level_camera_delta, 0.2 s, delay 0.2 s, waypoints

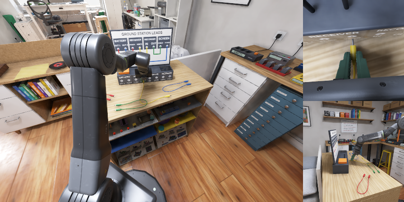R -62 486 705, -7 91 41, 99 0 16, 10. Base. Head -60 45. Camera 540, 0 71 71, 100 0 0

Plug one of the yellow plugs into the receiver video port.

R498500510500500500490 B500500500
